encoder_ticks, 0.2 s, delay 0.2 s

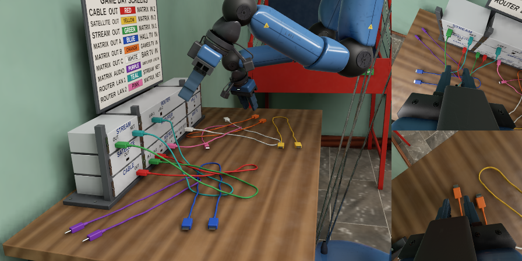R joints -12 13 71 -24 -101 125, 454 -226 58, -20 -45 -87, -91 41 0, 32. L joints 34 0 120 14 -88 -20, 482 422 253, 57 10 -82, 17 -99 0, 27. Torso joints 804. Base. Camera 168 1279 446, 31 -90 -30, -95 -31 -6
1908,2196,2852,1773,894,3475,32,2433,2054,3416,2202,1045,1816,27,804,0,0,2048

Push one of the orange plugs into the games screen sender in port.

1914,2195,2846,1774,901,3477,32,2433,2053,3417,2202,1045,1817,27,804,0,0,2048
